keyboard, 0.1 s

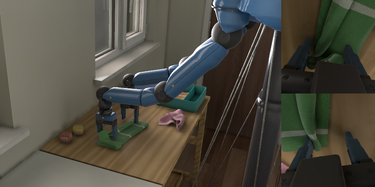R -23 850 1664, 4 100 -2, -89 4 46, 70. L -128 844 1455, 10 99 -4, 91 -11 -39, 70. Base. Camera 875, 2 39 92, 100 -4 0

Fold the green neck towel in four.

-
